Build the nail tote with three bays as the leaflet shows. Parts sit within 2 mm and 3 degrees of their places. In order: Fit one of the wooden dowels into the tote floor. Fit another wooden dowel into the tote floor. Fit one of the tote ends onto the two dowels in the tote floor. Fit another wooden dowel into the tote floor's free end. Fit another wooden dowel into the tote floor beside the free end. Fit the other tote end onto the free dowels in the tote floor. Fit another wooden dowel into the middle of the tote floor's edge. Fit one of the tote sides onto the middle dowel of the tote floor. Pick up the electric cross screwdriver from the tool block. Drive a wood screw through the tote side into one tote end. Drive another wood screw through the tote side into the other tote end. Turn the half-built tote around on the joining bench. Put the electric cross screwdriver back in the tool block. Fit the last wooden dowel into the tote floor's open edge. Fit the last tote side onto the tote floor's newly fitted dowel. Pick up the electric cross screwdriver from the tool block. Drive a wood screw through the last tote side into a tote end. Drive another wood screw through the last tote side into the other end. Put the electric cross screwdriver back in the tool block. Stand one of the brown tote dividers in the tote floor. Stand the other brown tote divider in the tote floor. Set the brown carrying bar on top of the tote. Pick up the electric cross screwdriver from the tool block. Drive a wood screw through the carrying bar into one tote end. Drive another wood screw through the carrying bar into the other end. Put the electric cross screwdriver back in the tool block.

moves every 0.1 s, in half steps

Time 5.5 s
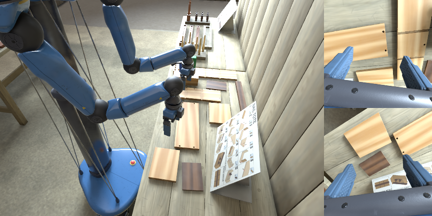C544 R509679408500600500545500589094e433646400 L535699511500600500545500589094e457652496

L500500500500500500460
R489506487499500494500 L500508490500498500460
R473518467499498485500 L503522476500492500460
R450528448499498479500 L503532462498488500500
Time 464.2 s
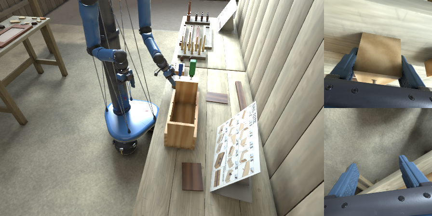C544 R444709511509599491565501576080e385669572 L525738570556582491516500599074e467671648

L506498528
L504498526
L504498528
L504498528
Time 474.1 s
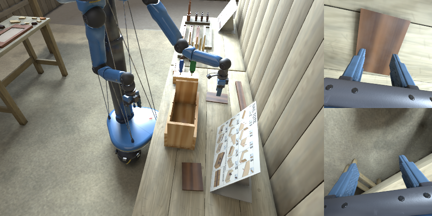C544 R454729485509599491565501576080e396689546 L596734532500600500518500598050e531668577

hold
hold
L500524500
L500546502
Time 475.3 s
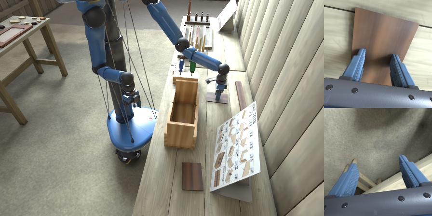C544 R454729485509599491565501576080e396689546 L596744532500600500518500598050e533666576

B496498500
B489494500
B481489500
B474484500
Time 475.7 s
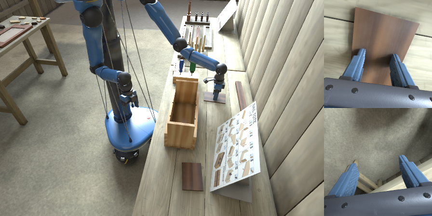C544 R448729486508599491565501576080e391689547 L591744533500600500518500598050e528665577

B467480500
B461477500
B456475500
B453473500
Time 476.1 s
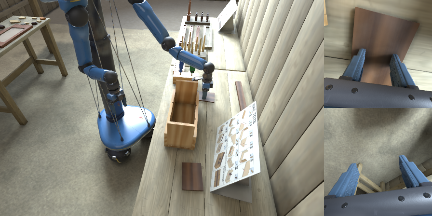C544 R428729489509599491565501576080e372689550 L571744536501600500518500598050e509665580

B450471500
B449470501
B448469501
B449470500
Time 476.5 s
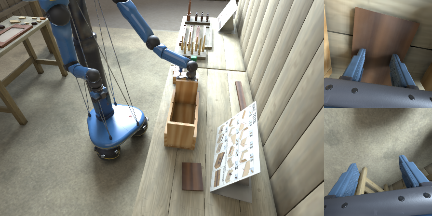C544 R401729494509599491564501576080e347689555 L544744541501600500518500598050e484666585

B451472500
L492518504 B455474500
B459476500
B464479500
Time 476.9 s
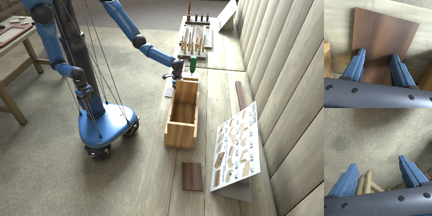C544 R379729498509599491564501576080e323689559 L522744545501600500518500598050e460666589

B470482500
B477486500
B484491500
B492495500
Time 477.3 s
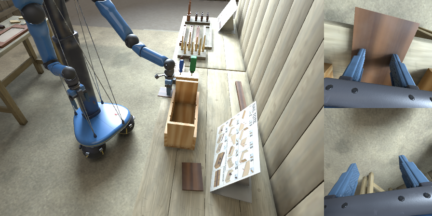C544 R368729499509599491564501576080e311689561 L511744547501600500518500598050e448666591

hold
hold
hold
hold
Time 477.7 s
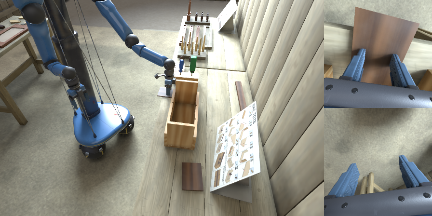C544 R369729499509599491564501576080e310689561 L511744547500600500518500598050e447666591

hold
L504478504500500500490
L506454508502502496500
L500442504504512480500
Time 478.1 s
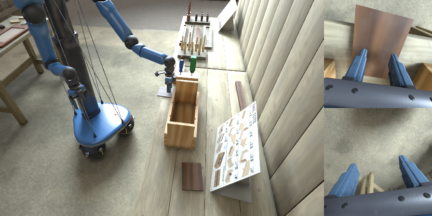C544 R369729499508599491564501576080e310689561 L512738548503600501519499598040e445668592

L484440504506522468500
L466438506508522462500
L446438508508520460500
L430442513508518460500
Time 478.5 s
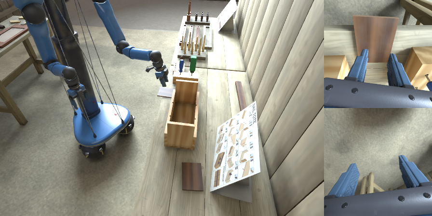C544 R369729499509599491564501576080e310689561 L503724549531595503533486594040e428680599

L416444523510514460500
L408450535514512458500
L414466543522510456500
L428486545528510456500
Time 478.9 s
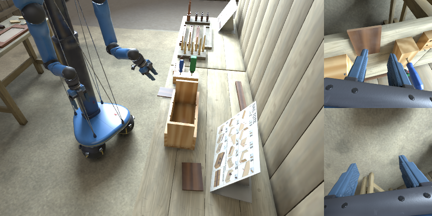C544 R369729499509599491564501576080e310689561 L484715557560579510533464587040e406690612

L456514534538512456500
L480538520546514456500
L498548506550518458500
L508550496550522460500
